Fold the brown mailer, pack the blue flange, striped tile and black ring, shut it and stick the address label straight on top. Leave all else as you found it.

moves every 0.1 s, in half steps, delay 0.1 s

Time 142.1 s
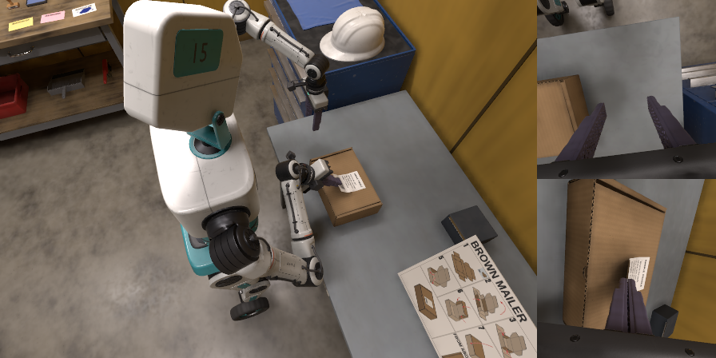C560 R544757390568571520568429520000e507740308 L525748453500600500472500596066e463658489

R499510499e488508495
hold
hold
hold
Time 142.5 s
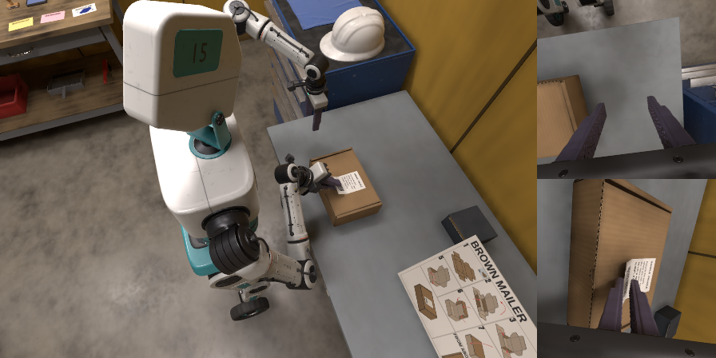C560 R543760389568570520567429520014e504742307 L525748453500600500472500596066e463658489

R499496499
R496492498e486508505
R482484495e470516508
R468478491e462518512
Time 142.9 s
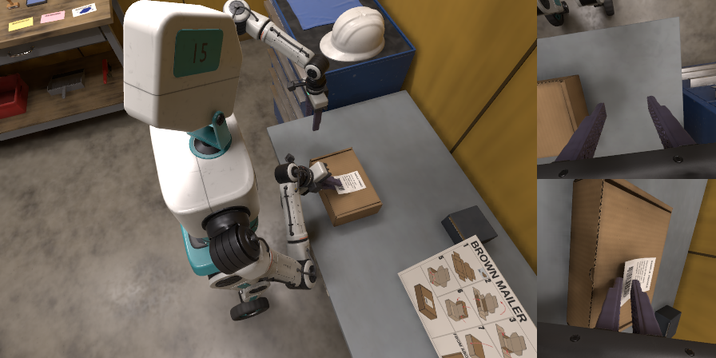C560 R543759389568571520568429521014e503743307 L525748453500600500472500596066e463658489

R469476492e468514512
R479482494e478510511
R492490497e488506508
R499496499
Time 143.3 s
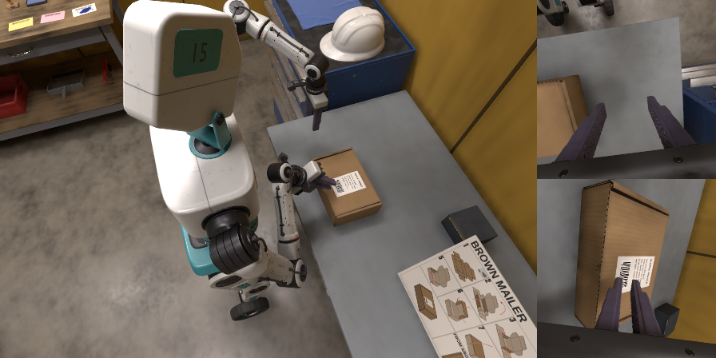C560 R538755388568571521568429520014e496746309 L525748453500600500472500596066e463658489

hold
hold
R511504504496500514500e494500524
R522508507493500528500e491498548
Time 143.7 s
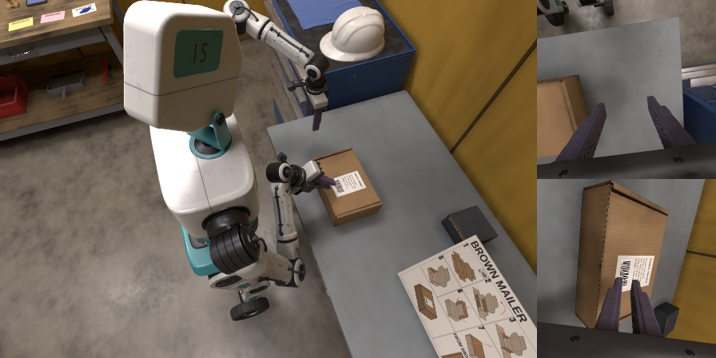C560 R537755387567571520568430521014e496746310 L525748453500600500472500596066e463658489

R525510510489500533500e502492554
R524510509491500532500e518484551
R522508507491500529500e537476536
R519506510493498528500e593448503
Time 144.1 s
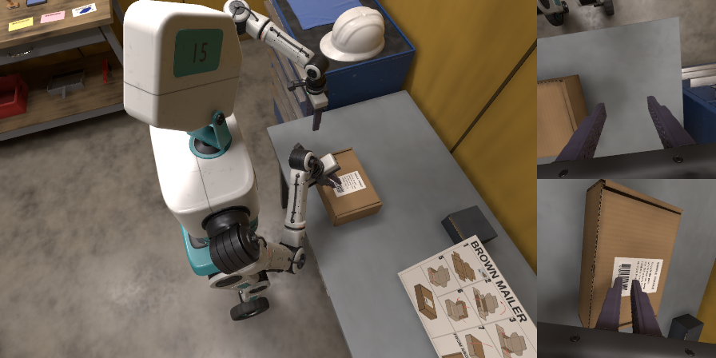C560 R542756389550585515582448524014e496744320 L525748453500600500472500596066e463658489

R521504506493500528500e619428483
R526506499490502531500e591434494
R524506503489500533500e557448513
R522506507492500534500e541454522
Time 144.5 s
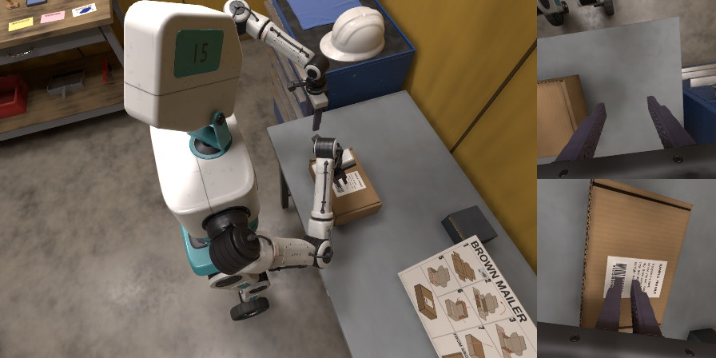C560 R548758390527596507592472528014e516732321 L525748453500600500472500596066e463658489

R522508507492500534500e529460527
R522512507491500532500e521464532
R517522507494500524500e510478523
R508536503498500510500e500498506
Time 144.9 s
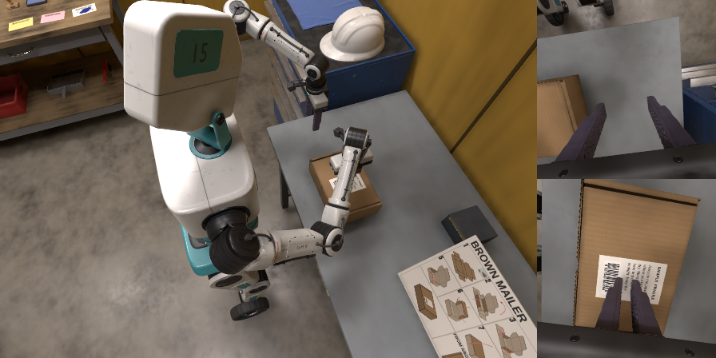C560 R552760392505600501596495529014e523723327 L525748453500600500472500596066e463658489

R503532500
R501516499
R501500499
R501488499500500500536
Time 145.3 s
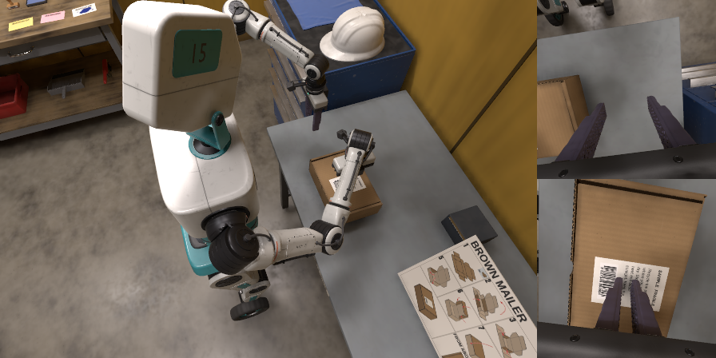C560 R553764392501600500596499529014e523722328 L524748453500600500472500596066e463658489

R501480499
R500482500
R499502501
R500524500
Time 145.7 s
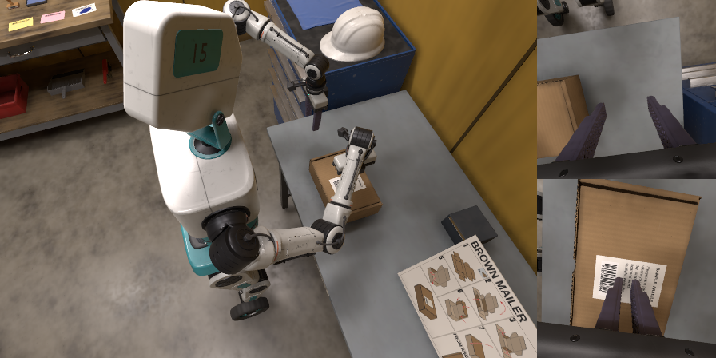C560 R553761392501600500596499529022e523722328 L525748453500600500472500596066e463658489

R500528500
hold
R499500499
R500488500500500503536 L501502501
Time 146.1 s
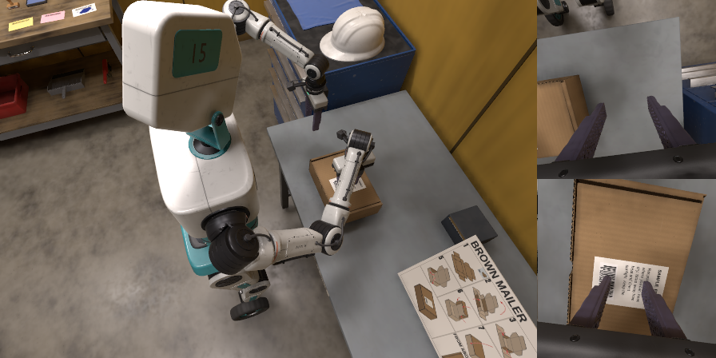C560 R553764392502600500596498529050e523723328 L524748453500600500472500596066e463658489

R500480500
R499484501
R500502500
R500522500
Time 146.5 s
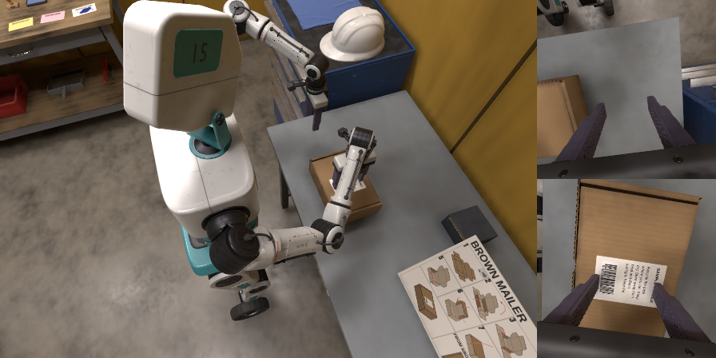C560 R553762392500600500596499529086e523722329 L525748453500600500472500596066e463658489

R500526500
R500514500
hold
R499510499499500501500
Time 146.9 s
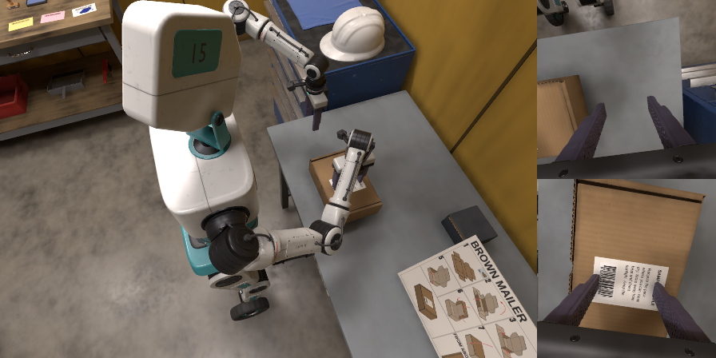C560 R553764392501600501596498529085e522723328 L524748453500600500472500596066e463658489

hold
hold
R497468484e519484483
R494432463e551452452
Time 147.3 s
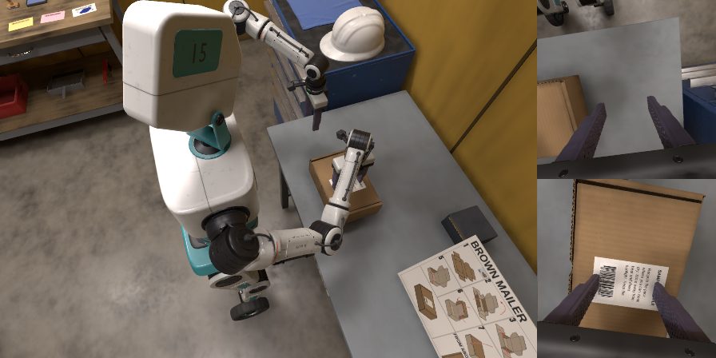C560 R553764392502600500596498529086e522723328 L524748453500600500472500596066e463658489

R488424436e560440417
R480440411e549448398
R479450401e534454393
R479452401e522454395
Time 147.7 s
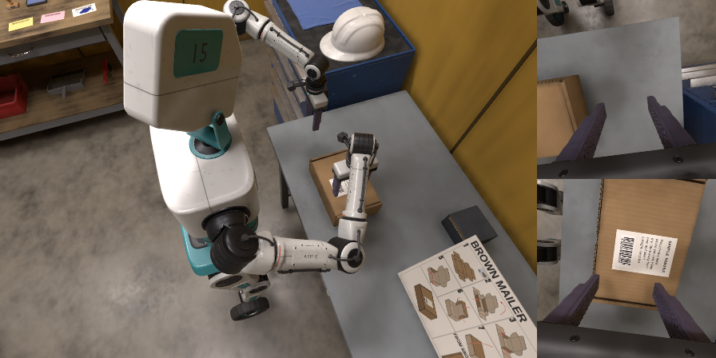C560 R550751380502600500596498529086e533713312 L525748453500600500472500596066e463658489

R478452399e512454399
R480454405e504454405
R488470441e501468441
R494490478e501486480
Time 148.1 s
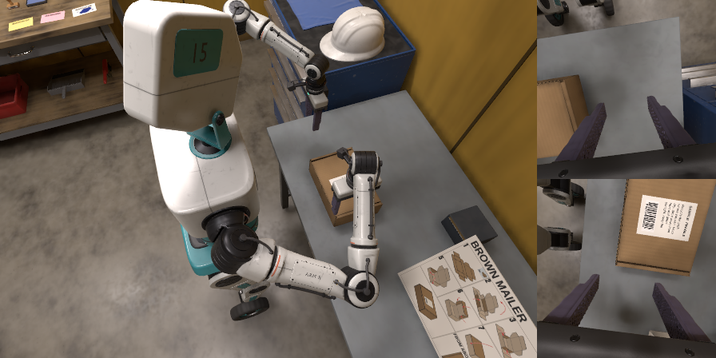C560 R546740357502600501596498529086e536704290 L525748453500600500472500596066e463658489

hold
hold
hold
hold
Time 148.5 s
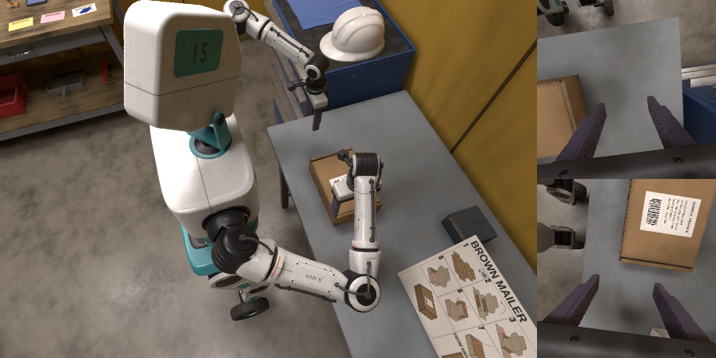C560 R545740356501600500596499529086e536702288 L525748453500600500472500596066e463658489

hold
hold
hold
hold
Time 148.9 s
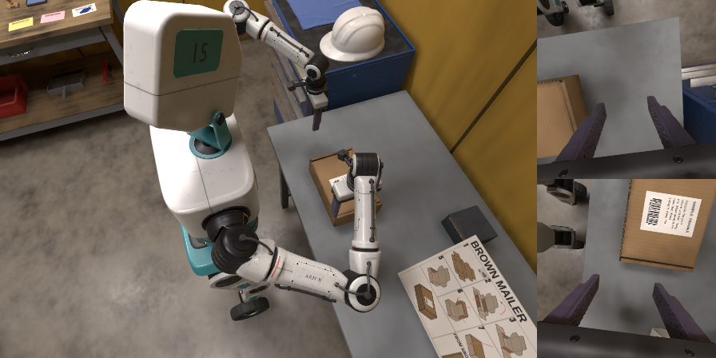C560 R545740356501600500596499529086e536702288 L525748453500600500472500596066e463658489

hold
hold
hold
hold
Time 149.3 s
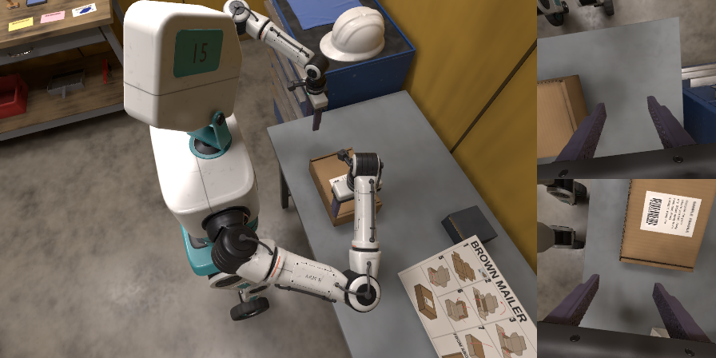C560 R545740356501600500596499529086e536702288 L525748453500600500472500596066e463658489

done
